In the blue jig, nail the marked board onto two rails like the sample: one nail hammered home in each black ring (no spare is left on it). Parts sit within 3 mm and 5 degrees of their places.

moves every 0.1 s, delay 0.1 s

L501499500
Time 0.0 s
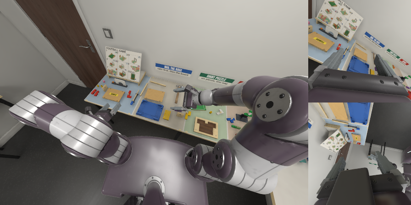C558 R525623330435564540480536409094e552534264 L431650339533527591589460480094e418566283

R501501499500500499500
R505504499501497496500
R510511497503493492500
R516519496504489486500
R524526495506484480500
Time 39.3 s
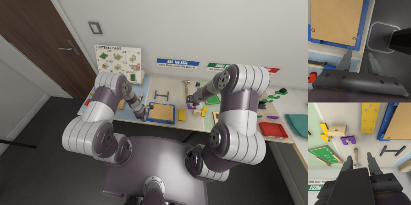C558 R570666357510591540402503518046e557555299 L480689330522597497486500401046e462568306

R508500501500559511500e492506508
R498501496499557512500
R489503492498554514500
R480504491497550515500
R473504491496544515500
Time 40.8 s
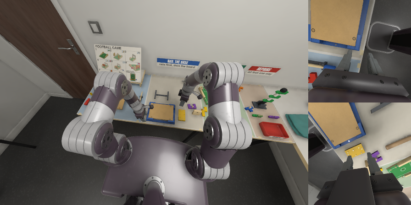C558 R551667353500600500539500592046e550558306 L480688329522597497486500401046e462567306

R500505499500500500484 L510493511497500493500
R500512499 L520486523494499487500
R500515500 L523483529493500484500
R500515500500500500486 L523484529493501483500
R499514499 L522484528494501482500
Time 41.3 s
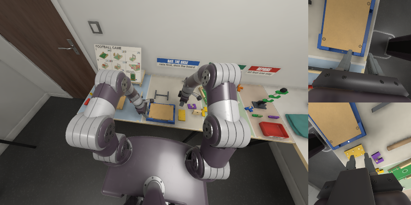C558 R551672353500600500539500592017e550562309 L488683339539592489486494401046e460570313

R499514498 L522484527495501482504
R500513499 L521485527495502482500
R500514499 L520486527496503482508
R500514499 L519487526497503482500
R500514499500500500497 L519487525497504482500
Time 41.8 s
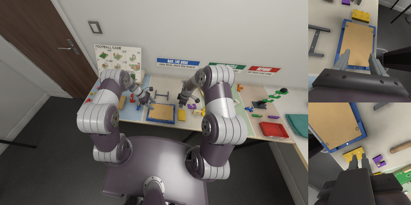C558 R551680353500600500539500592016e550567313 L499675353564574478479489403058e458579324

R500512499 L517488523498504482500
R500512499 L516489522499505482500
R500511498 L515490522499505482500
R500511498 L514493520500506482500
R500511499 L516507517500506483500
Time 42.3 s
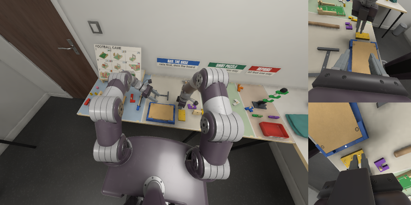C558 R551687352500600500539500592013e550572315 L508670366581549469468493406058e458596335

R500510499 L518519513500505485500
R500506499 L513517507501503490500
hold
hold
hold
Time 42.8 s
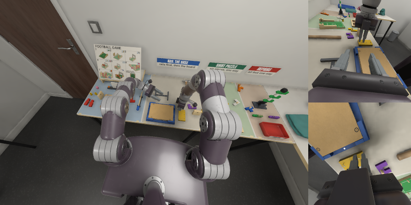C558 R551690352500600500539500592013e550574316 L513675370586535463461500408058e459611338

hold
hold
hold
hold
R501505498
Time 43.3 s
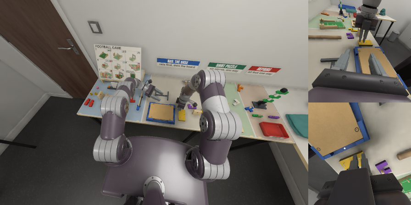C558 R551690352500600500539500592013e550574316 L513675370587535464462500408058e459611339

R501511497
R502514496501500500500
R502513497
R501508498
hold
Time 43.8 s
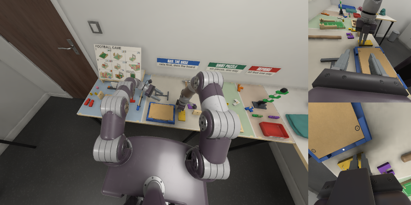C558 R552696351500600500539500592013e551578318 L513675370587535464462500408058e459611339

hold
R500499499500500500487
hold
hold
hold
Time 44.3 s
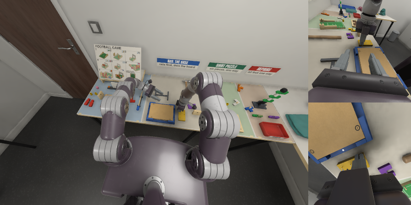C558 R552697351500600500539500592002e551578318 L513675370587535464462500408058e459611339

hold
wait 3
R500490499 L513508493499500499500
R499480500 L525515489
R496471502 L520512490
R491468506
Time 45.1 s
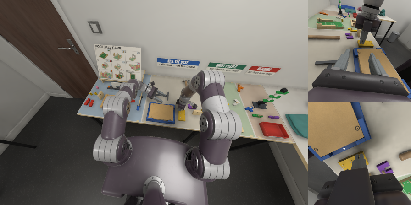C558 R551690352500600501539499592002e550573315 L520680367587533463461500408058e463614338

R479476514
R468488520
R465497522
R467502519
R473510511
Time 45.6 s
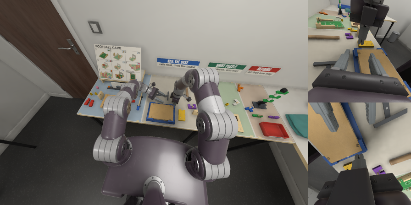C558 R537684361501600500539500592002e541573317 L520680367587534464462500408058e463614338

R479516505
R488512501
hold
R500500498500500500500
hold
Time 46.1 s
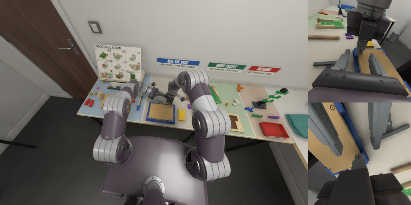C558 R531688363500600500539500592002e538578319 L520680367587534464462500408058e463614338

hold
hold
R501503499 L511502494
R501506499 L521504489
R501505499 L525505487
R501501500 L524505488501500500500
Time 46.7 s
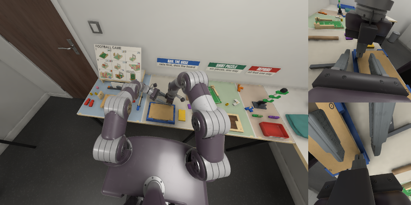C558 R531690363500600500539500592002e538579320 L526681365587533464461499408058e467614337

L521505488
L517503490
L509501494
L503500497
hold
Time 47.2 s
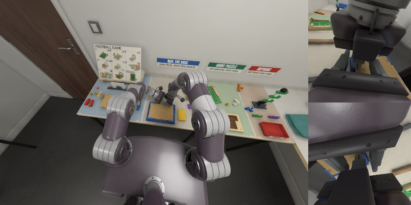C558 R531690363500600500539500592002e538579320 L534684360587534464461500408058e472614335

L500499499500500501460
L500499499500500501460
L500499499500500500460
L499499498500501500464
hold
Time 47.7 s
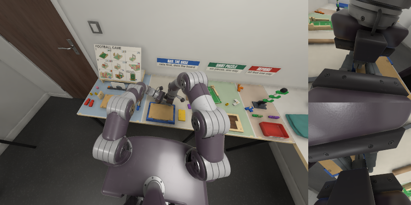C558 R531690363500600500539500592001e538579320 L534684361586535464461500408035e472614335

hold
hold
hold
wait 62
R502499498 L502499498
R504500497 L504500497
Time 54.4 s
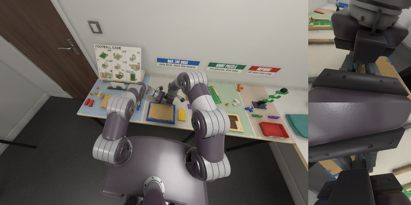C558 R531690363500600500539500592001e538579320 L534684360586535464461500408035e472614335

R503501497 L504501497
R501502498 L502503498
hold
R499502499 L500502499500500500500
hold
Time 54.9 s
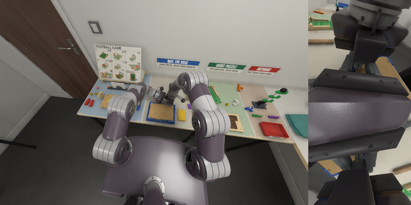C558 R532691362501600500539500592001e538579320 L535684360587534463461500408035e473615336

hold
hold
hold
R499503499 L500503499
R500504499 L500504499
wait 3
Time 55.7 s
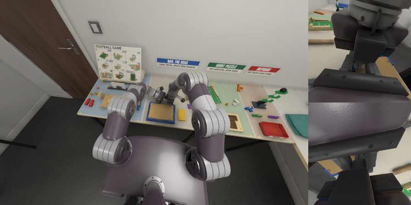C558 R533691363501600500539500592001e538580321 L535684361587534464461500408035e473615336

hold
R500506498 L501506499
R500507498 L501507499
hold
hold
hold
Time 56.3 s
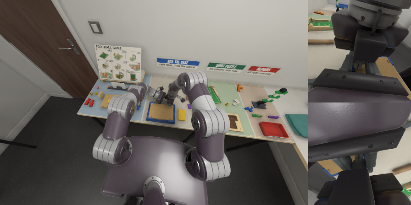C558 R533691363501600500539499592001e538580321 L536684361587534464461501408035e473616337

hold
L501507499
R500508498 L501508499
hold
L501509498
hold
hold
hold
hold
R500509498
hold
L501509499
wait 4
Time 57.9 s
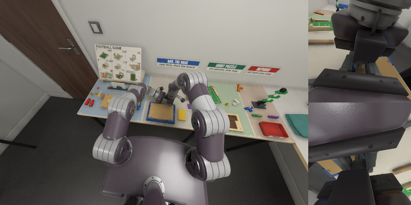C558 R533691364502600500539499592001e538580322 L536684361587533464461501408035e473616337

R500509498
R500510498 L501510498
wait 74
R499505499 L500505499
R499501499 L500502499
L500501499
R499501499
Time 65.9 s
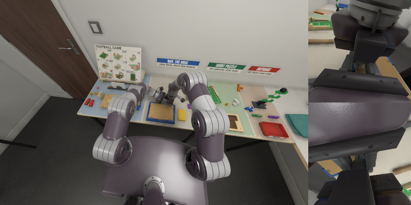C558 R532691363501600500539500592001e538580321 L535684361587534463461500408035e472615336

hold
hold
hold
hold
L500501498500500500523
hold
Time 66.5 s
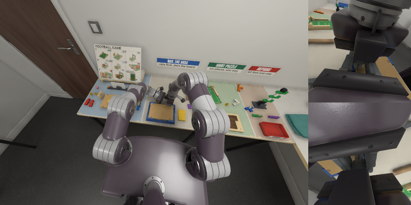C558 R532691362501600500539500592001e538580320 L535685360587534464461500408037e472615335

hold
hold
R500501499500500500513
hold
hold
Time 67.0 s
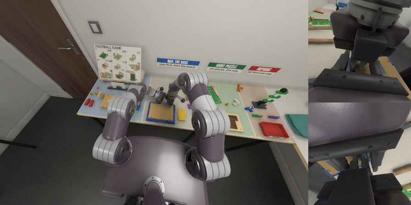C558 R532692362501600500539500592015e538580320 L535685360587534464461500408058e472615335

hold
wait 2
R500491499 L486493505
R500482499 L473487510
R501473496 L467484513
R505471491 L469485511
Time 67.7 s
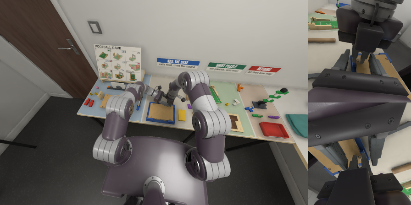C558 R532687362501600500539500592015e538575317 L528682363587534464461500408058e467612336

R514481479 L480491507
R522496466500500501500
R526504459 L501499499
R527505458
R525506460
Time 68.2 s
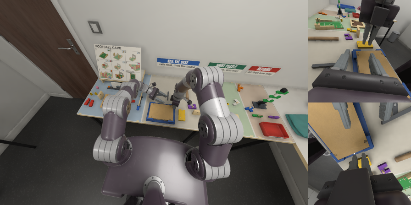C558 R542681348499600501539500592015e545565310 L521678366587534463461500408058e464611337

R522510465
R514520477
R507526489
R502519496
R500507498
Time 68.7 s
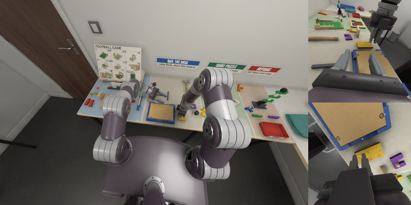C558 R549691335499600500539500592015e549569311 L521678366587534464461500408058e464611337

hold
hold
hold
hold
hold
hold
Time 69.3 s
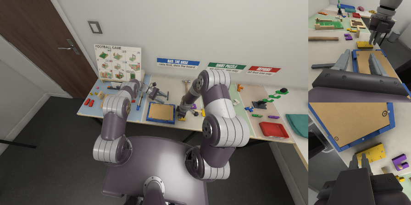C558 R549691335500600500539500592015e549569311 L521679366587534463461500408058e464611337

R500508499
R501517498
R501514498
hold
hold
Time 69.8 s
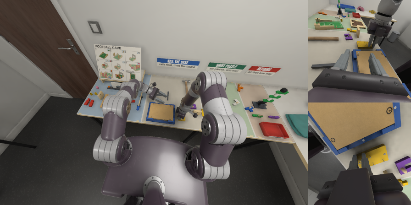C558 R550696335500600500539500592015e549573313 L521679366587534463461500408058e464611337

R500499499500499500485
hold
hold
hold
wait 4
R500491499 L496500479
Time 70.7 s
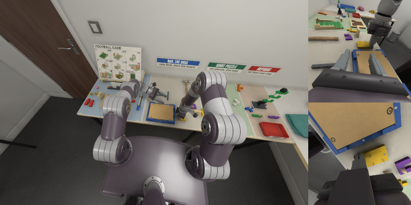C558 R550696335500600500538500592002e550573313 L521679366587534463461500408058e464611337

R499481499 L493501459
R496470498 L491500450
R490466496 L491500449
R477474492500501500500 L491501450
R466485489 L492502453
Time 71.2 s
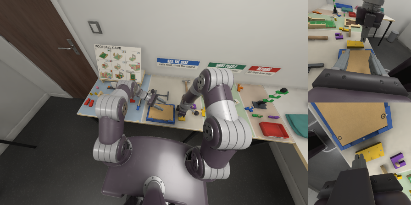C558 R547684334500600501538500592002e546562306 L518679345587534464462500408058e462599330

R461494489 L494501470
R464500491
R471510495
R478516499 L501499499
R488512500500500500500
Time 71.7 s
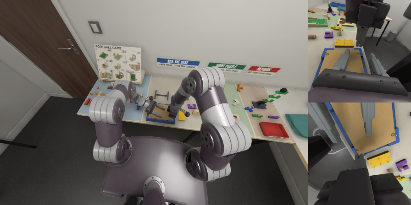C558 R530684330500600500539500592002e535564305 L516680335587534464461500408058e462597327

R496504499
hold
hold
R500500499
hold
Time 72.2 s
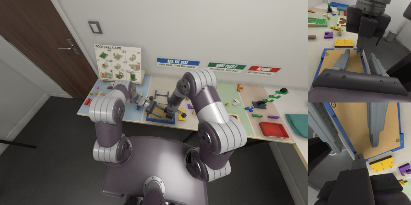C558 R528687330501600500539500592002e534565306 L516679335587534463461500408058e462597327

hold
L500500499
R501502499 L506501497
R502507499500500501500 L516504493
R502508500 L524506489
R501505500 L527507488
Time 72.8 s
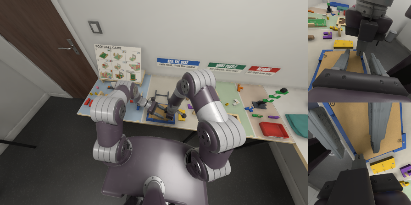C558 R528689330500600500539500592002e534567307 L522681332587534463461500408058e466598326

L524506489
L519505490
L514503493
hold
hold
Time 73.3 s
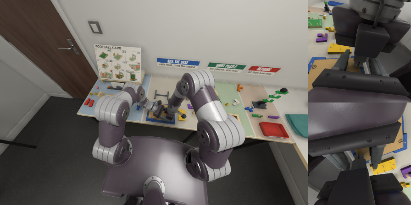C558 R528690330500600500539500592002e534567308 L530684329587534463461500408058e472600325

hold
L500499499500500500460
L500499499500500500460
L500499499500500500460
R500499499 L500499499501500500465
hold
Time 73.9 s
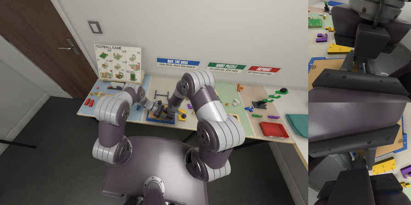C558 R528690331500600500539500592001e534567308 L530684329587534463461500408035e472600325

hold
hold
hold
hold
hold
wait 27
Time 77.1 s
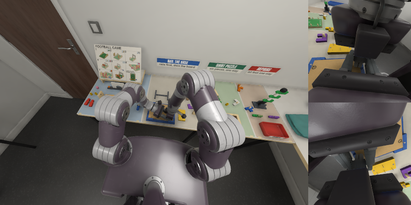C558 R528690331500600500539500592001e534567308 L530684328586534463461500408035e472600325

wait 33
R500500499 L500500499
R501501499 L500502499
R501503499 L500503499
R501504499 L500505499
R500503499 L500503499500500500500
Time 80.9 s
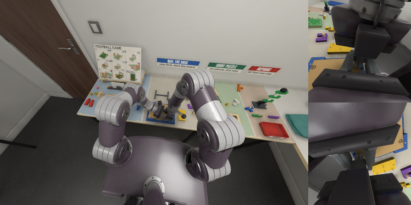C558 R528691331500600500539500592001e534568308 L530685328587534463461500408035e472601325

hold
hold
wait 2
R500503499 L500503499
R500504499 L500505499
hold
